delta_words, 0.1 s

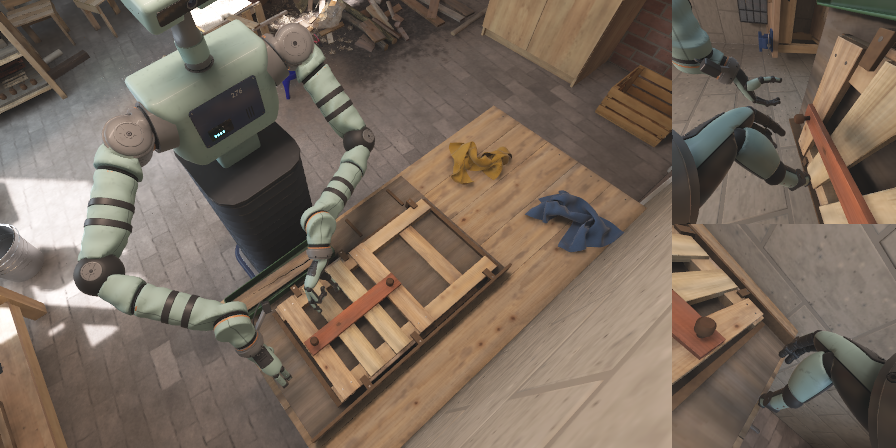R -210 962 138, 0 100 0, 62 0 -78, 56, tips 12 5 105, 20 74 106, 6 74 105. L -88 943 302, 47 73 -50, 61 14 78, 40, tips 12 -3 104, 12 -75 106, 5 -36 62. Base. Camera 1085, -6 87 49, 100 7 0

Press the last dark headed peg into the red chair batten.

R right 2 tipaway 0 open 1t500500500i500500500m500500500 L right 19 up 8 away 27 tipaway 1 ccw 7 tipleft 5t500499500i500500500m500500500 B500500500
